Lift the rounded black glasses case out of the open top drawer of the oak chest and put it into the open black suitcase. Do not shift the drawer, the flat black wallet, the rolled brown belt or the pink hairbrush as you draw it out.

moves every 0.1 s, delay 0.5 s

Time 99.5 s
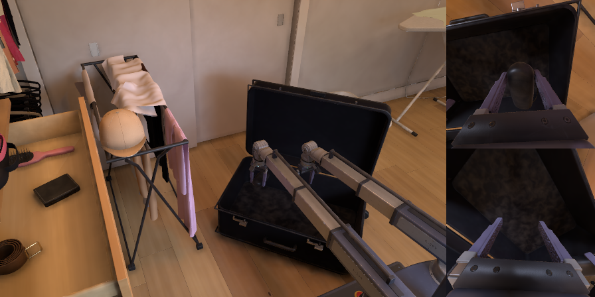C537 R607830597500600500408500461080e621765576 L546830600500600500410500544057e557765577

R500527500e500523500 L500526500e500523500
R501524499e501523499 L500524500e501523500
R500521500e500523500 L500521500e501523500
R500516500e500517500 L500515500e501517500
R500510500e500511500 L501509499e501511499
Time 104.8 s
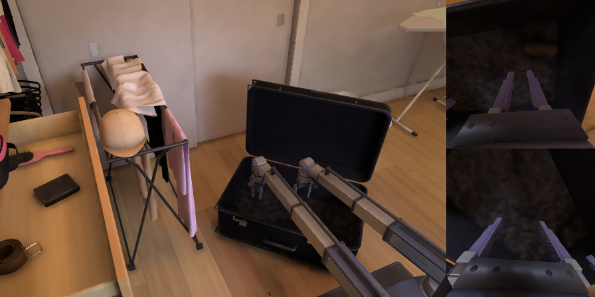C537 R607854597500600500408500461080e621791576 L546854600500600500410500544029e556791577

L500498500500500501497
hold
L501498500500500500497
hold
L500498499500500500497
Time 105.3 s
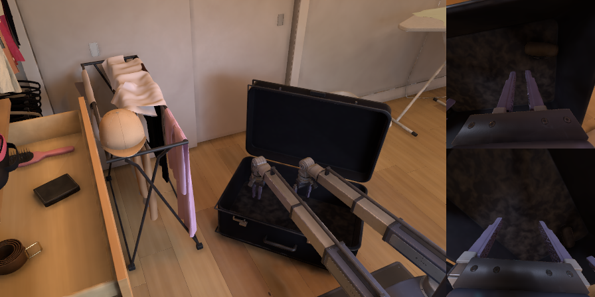C537 R607854597500600500408500461080e621791576 L546854600500600500410501544020e556791577

hold
L500498500500500500497
hold
L500498500500500500497
hold
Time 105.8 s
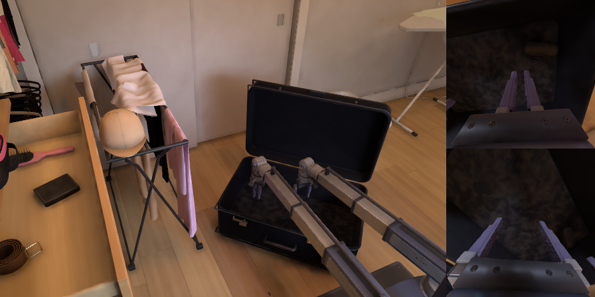C537 R607854597500600500408500461080e621791576 L546854600500600499410500544014e557791577

L500498500501500500540
L500498500501500500540
L500498499500500500540
L500498499500500500540
L500498500500500500540
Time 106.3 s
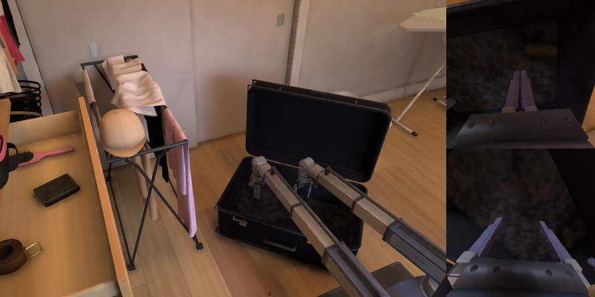C537 R607854597500600500408500461080e621791576 L546854600500600499410500544000e556791577

L500498500500500500540
L501498500500500500540
L501498500500500500540
hold
hold
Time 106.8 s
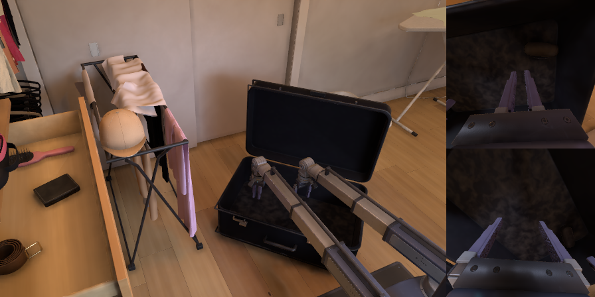C537 R607854597500600500408500461080e621791576 L546854600500600500410500544021e556791577

hold
hold
hold
hold
hold
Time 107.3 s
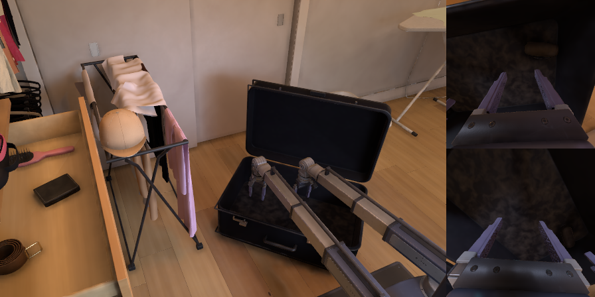C537 R607854597500600500408500461080e621791576 L546854600500600500410500544066e556791577

hold
R500495500e500496500 L500494500e500496500
R500487500e500489500 L500487500e500489500
R500479500e500481500 L500478499e500481499
R500472500e500477500 L500472499e500477499
R500468499e500476500 L500468500e500476500
R500469499e500477500 L500469500e500477500
R500469500e500477500 L500469500e501477500
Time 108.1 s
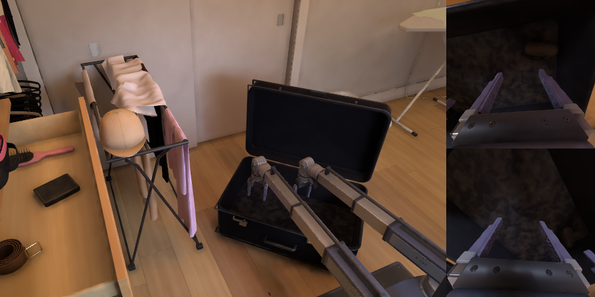C537 R607853597500600500408500461080e621791576 L546853600500600500410500544079e556791577

R500469500e500477500 L500468500e501477500
R501471500e500477500 L500471500e501477500
R501476500e500478500 L501476499e501478499
L501486499
L500495500
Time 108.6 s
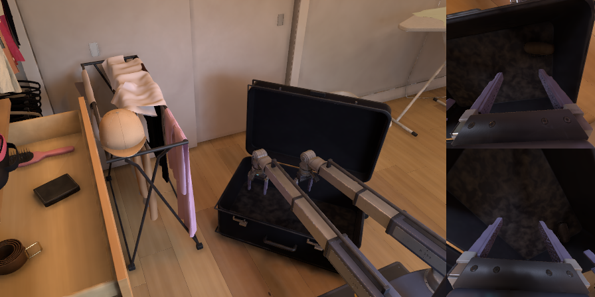C537 R607841597500600500408500461080e621779576 L546841600500600500410500544079e556779577

hold
hold
R500498499
hold
hold
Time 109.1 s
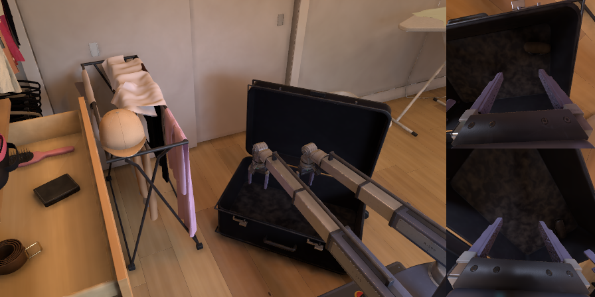C537 R607831597500600500408500461080e621768576 L547831599500600500410500544079e556768577

hold
hold
hold
hold
hold
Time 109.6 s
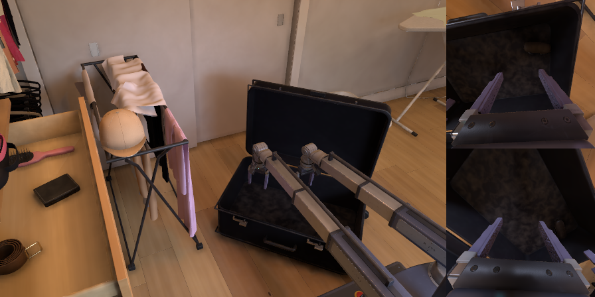C537 R607832597500600500408500461080e621769576 L546832600500600500410500544079e556769577

hold
hold
hold
hold
hold
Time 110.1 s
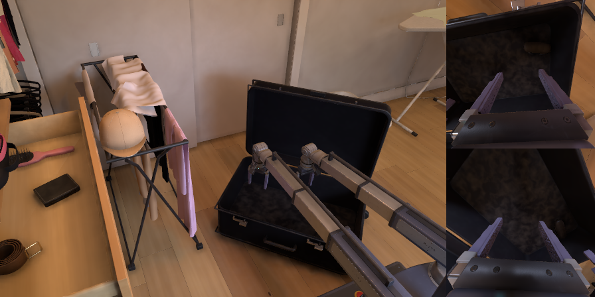C537 R607832597500600500408500461080e621769576 L546832600500600500410500544079e556769577

done
